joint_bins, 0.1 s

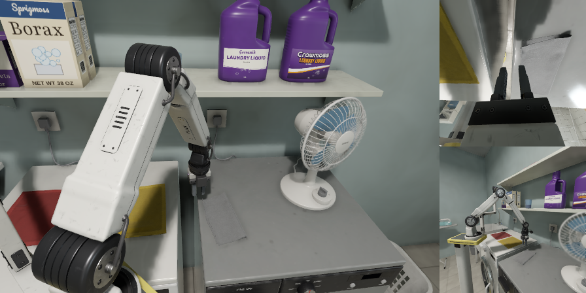R joints -19 42 105 2 34 -39, 529 145 68, -1 2 -100, 82 -57 -2, 20. Camera 40 -282 643, 70 50 -52, 60 -80 5

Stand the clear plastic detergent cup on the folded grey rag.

130 115 132 132 134 126 86
